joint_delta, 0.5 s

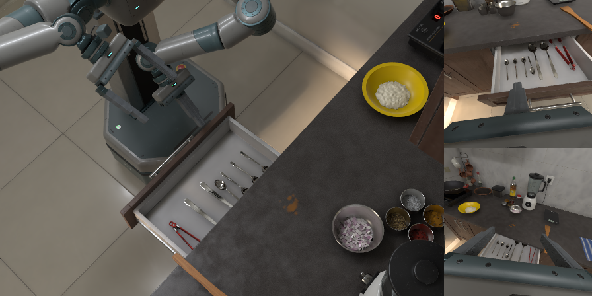R joints -3 108 35 143 -99 58 58, 504 -317 521, 80 20 -56, 25 -97 0, 128. L joints 85 -16 -111 114 -137 106 133, 463 -170 150, 71 -1 -70, 0 -100 1, 0. Torso joints 686. Camera 1178 -721 1688, -35 30 -89, 74 67 -6

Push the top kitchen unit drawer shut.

R498499499501497500502500 L450490419550487509592501 T502
